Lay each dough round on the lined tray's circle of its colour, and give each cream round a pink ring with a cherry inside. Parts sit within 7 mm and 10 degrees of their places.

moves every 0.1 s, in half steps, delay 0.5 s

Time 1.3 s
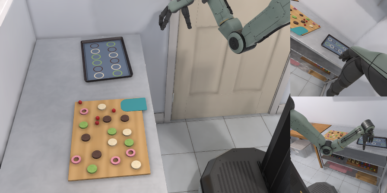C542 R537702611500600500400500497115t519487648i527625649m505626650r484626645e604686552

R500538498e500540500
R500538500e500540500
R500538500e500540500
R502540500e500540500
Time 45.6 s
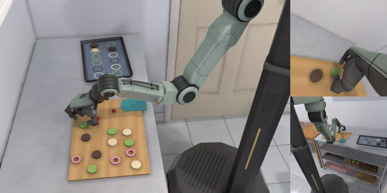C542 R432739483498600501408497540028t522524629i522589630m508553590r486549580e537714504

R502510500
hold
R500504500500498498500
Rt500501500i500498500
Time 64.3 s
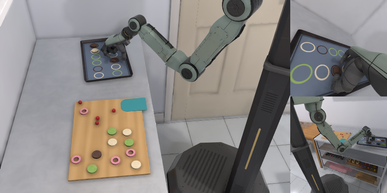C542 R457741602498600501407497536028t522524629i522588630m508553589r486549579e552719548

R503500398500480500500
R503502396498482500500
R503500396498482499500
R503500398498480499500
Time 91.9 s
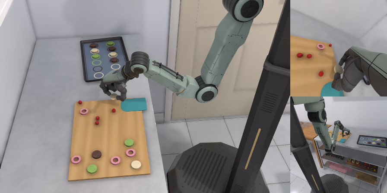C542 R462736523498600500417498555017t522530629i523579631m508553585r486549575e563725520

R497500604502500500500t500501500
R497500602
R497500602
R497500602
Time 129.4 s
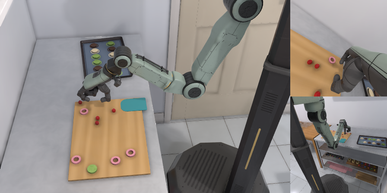C542 R443736508497600501400497505027t522524629i522589631m508552589r486549579e549721519

R506500395
R505500396
R505500398
R505498396
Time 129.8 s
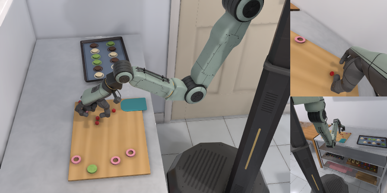C542 R444736481497600500400497506027t522524629i522589631m508552589r486549579e547719509

R505500398
R506502408
R505506422
R504508441
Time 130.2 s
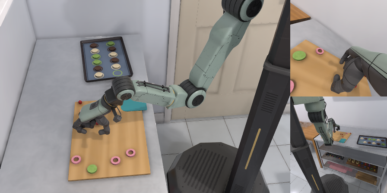C542 R446736457497600500400497506027t522524629i522589631m508552589r486549579e544716498

R502510458
R502512475
R499510490
R500506498
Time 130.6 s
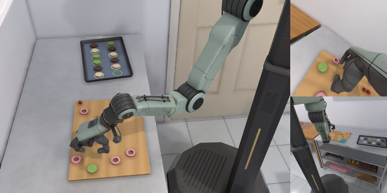C542 R447736436498600501400498506027t522524629i522589631m508552589r486549579e541711487

hold
hold
hold
hold
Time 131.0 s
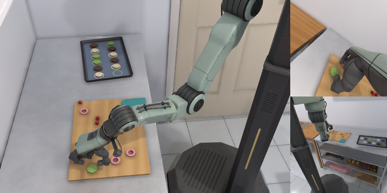C542 R447739427498600500400498506027t522524629i522589631m508552589r486549579e541709484

R500518500
R500536500
R502534500
R500520500
R500510500
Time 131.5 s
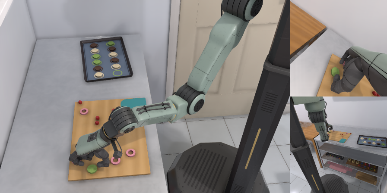C542 R447739427497600500400497506027t522524629i522589631m508552589r486549579e541709484

hold
hold
Rt501502500i500498500
Rt501505500i501495500
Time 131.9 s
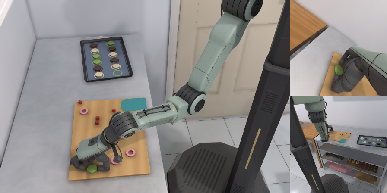C542 R447745427497600500400497506027t522524629i522588630m508552589r486549579e542710485

hold
Rt500504500i500495500
Rt500503500i500495500
Ri500495500
Rt500502500i501495500
Rt500499500i500499500m500500499r500500499
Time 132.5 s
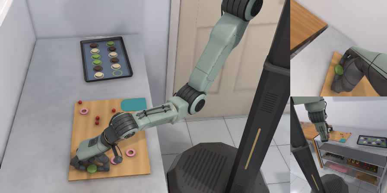C542 R447746427497600500400497506023t522527628i523585630m508552589r486549579e542710485

R500502502m500500497r500500498
R502498501i500501500r500500497
R500492502t500502500i500499500m500500497
R500482502r500500498
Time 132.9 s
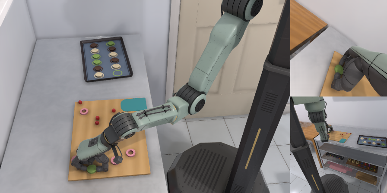C542 R447746427497600500400497506018t522529628i523580630m508552589r486549579e542710485

R501472504
R502466518500502500500i501498499m500500499
R503466536500504500500
R505472559i500497499
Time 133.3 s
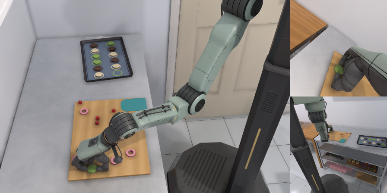C542 R448745427497600500400497506019t522529629i523580630m508552587r486549577e542710485

R507480577502504500500i500498500
R511490594
R512498604500504498500
R513500608
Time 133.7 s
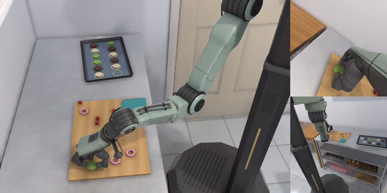C542 R448739430497600500400497507017t522530629i523580630m508552585r487549576e542711487

R513500608502502500500
R511500609502504500500
R511500607
R511500607502504500500
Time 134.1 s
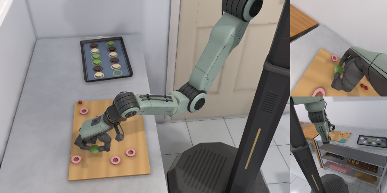C542 R450735449497600500400497509016t522530629i523579631m508552585r487549576e546716497

R511502609502504500500
R513502608500504500500
R512500606500504500500
R511498607502504500500
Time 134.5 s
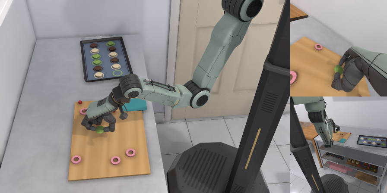C542 R452735473497600500401497512016t522530629i523579631m508552585r487549576e552721508

R511500609502504500500
R511500609502504500500
R513500608
R512500606502504500500
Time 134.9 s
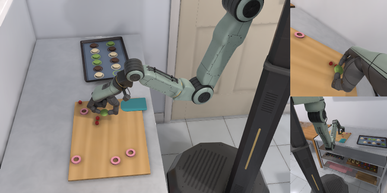C542 R455736497497600500401497514016t522530629i523579631m508552585r487549576e558724517

R511500607
R511500607500504500500
R513500608500504500500
R513500608502504500500
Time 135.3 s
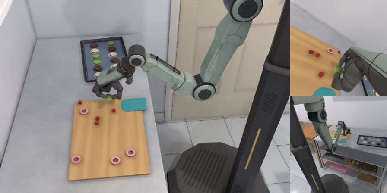C542 R457735522497600500401497517016t522530629i523579631m508552585r487549576e562725524

R510500605502504500500
R509506593502504500500
R510512580502504500500
R506518558
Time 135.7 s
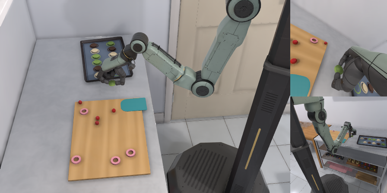C542 R459735546497600500402498519016t522530629i523579631m508552585r487549576e562725530

R504522538502504500500
R503520520
R502514508
R500508502
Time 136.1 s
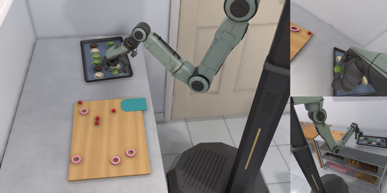C542 R462736568498600500402498522016t522530629i523579631m508552585r487549576e560724536

hold
hold
R499514496500500502500
R499528496
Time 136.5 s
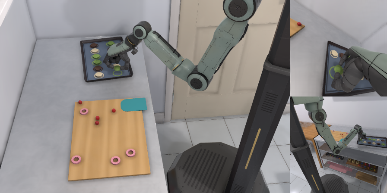C542 R462741576498600501403498524016t522530629i523579631m508552585r487549576e561724537

R500528498
R500518498t500501500
R500510498
R500502500t500499500i500501500
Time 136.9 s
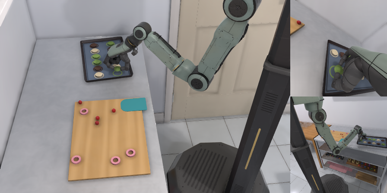C542 R462742576498600501403498524016t522530629i523579631m508552585r487549576e562724536

hold
Rt500498500i500501500
Rt500498500i500502500
Rt500496501i500504500
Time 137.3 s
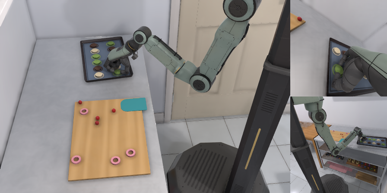C542 R462747576497600501403497524016t523531629i523579631m508552585r487549576e564725535

Rt500495500i499507500m500500502r500500501
Ri499505500m500500503r500500503
Rt499497500m500500504r500500503
Rt500502500i500497500m500500503r500500503
R500496500t500505500i500495500
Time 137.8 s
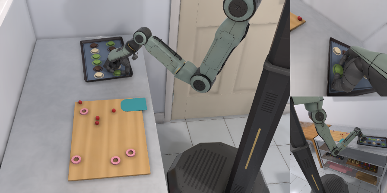C542 R462747576497600501403497524020t522528629i523582631m508552585r487549576e564725535

R500490500i500495500
R498482500t500504500
R498476499t500503500i500499500
R493468489500502500500t500503500
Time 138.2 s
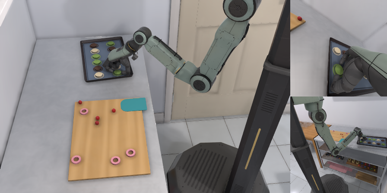C542 R462747576497600501403497524026t522524629i522586631m508552589r486548579e564725535

R486462477500504500500t500499499i500498499m500500499r500500499
R473466459500506498500t500499499m500500498r500500498
R461476444500506498500t500499500i500499500m500500501r500500501
R451486430500506500500t500501500m500500499r500500499
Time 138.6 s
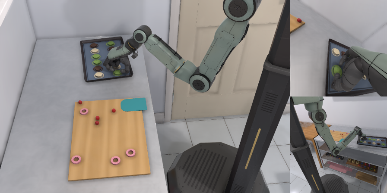C542 R462743576497600501403497524018t522530629i523581631m508552589r486548580e562725536

R445494421500506500500m500500498r500500498
R444498417500506500500t500502500i500501500m500500501r500500501
R444498417500506502500r500500502
R446500417499504502500
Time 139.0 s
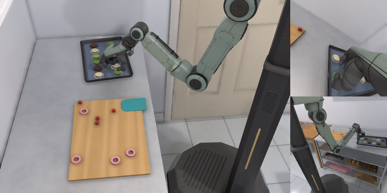C542 R456736567498600501404498528017t522530628i523580630m508552588r486548579e557723535

R444500417498504500500
R444500417500506500500
R444500419500506502500
R451502428499506502500
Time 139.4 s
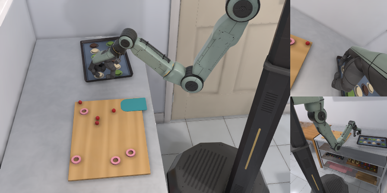C542 R444735549498600502405498532016t522532628i523581630m508552589r487548579e549721530

R460504438498506500500
R470508454500504500500
R477512467500504502500
R487512481
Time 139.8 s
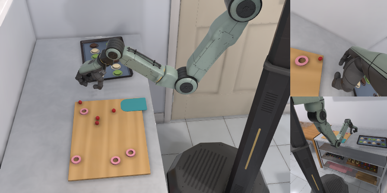C542 R432736530498600502407498536015t522532628i523581630m508552590r486549580e540717523

R494510491
R498506499
R500502500500502500500
hold
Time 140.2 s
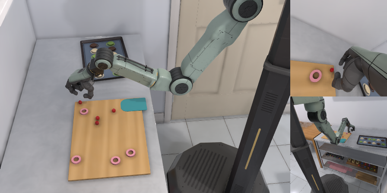C542 R424737519498600501409497540015t522532628i523581630m508552590r486549580e534714518

hold
R500518502
R502536501
R502534501
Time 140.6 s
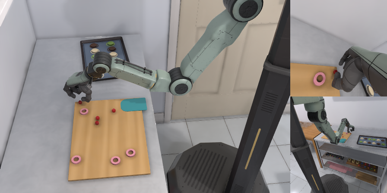C542 R423739518498600501409497541015t522532628i523581630m508552590r486549580e534714518

R500520500
R500510500
hold
Rt500501500i500499500
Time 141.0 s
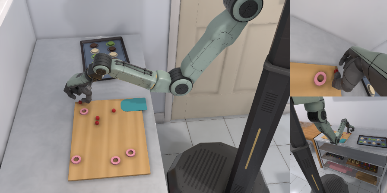C542 R424743518498600501409497541015t522532628i523581630m508552590r486549580e535715518

Rt500505500i501495500
hold
Ri501496500
Ri500496500
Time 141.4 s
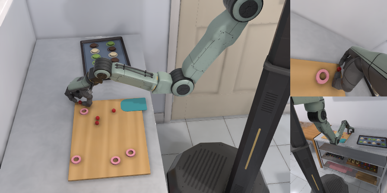C542 R424746518498600501409497541015t522532628i523581630m508552590r486549580e536715518

Ri500496500
Rt500502500i500496500
Rt500503501i501496501
Ri501496501
Rt500499500i500500499
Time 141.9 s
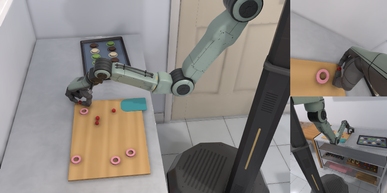C542 R424746518498600501409497541008t523537628i524576630m508552590r486549580e536715518

Rt500499499m500500498r500500498
Rm500500497r500500497
Rt500502500i500498500m500500497r500500497
Rm500500497r500500498
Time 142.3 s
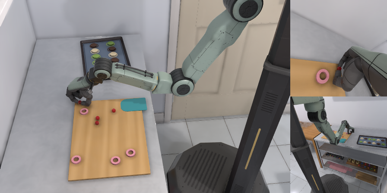C542 R424745518497600501409497541004t522539629i525571631m508552590r486549580e536715518

hold
Ri500498500
R498496500r500500499
R500490500
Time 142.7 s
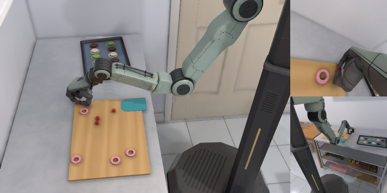C542 R424746518498600501409497541005t522538628i524572630m508552587r486549577e536715518

R500482502
R499474504
R500468516
R502466532
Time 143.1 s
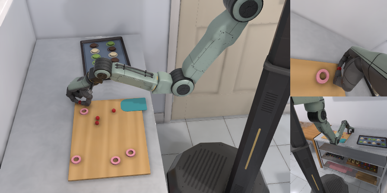C542 R424746518498600501409497541004t522539629i524571630m508552585r486549576e536715518

R502472555
R503480576
R504490590
R505498600500498500500
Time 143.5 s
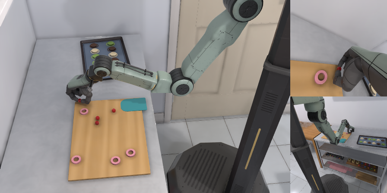C542 R424741519498600501409497541004t522539629i524571631m508552585r487549575e535714518

R506500604
R506500604
R506500604
R506500604500500500500
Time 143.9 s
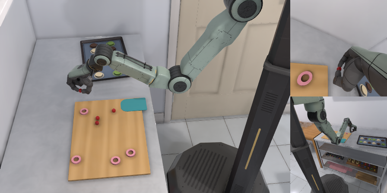C542 R424736532498600501409497541004t522539629i524571631m508552585r487549575e534714525

R506500604
R506498604
R507500601
R505500602
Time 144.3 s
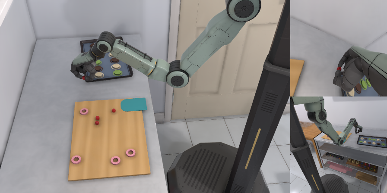C542 R425736556498600501409497540004t522539629i524571631m508552585r487549575e533713534

R506500604
R506498604
R506500604
R505500602
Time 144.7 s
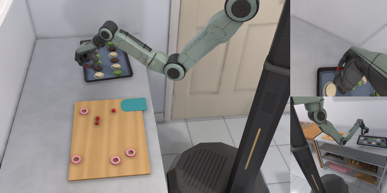C542 R426736579498600501408498540004t522539629i524571631m508552585r487549575e532710545

R505502592
R505506577
R504510557
R502512541
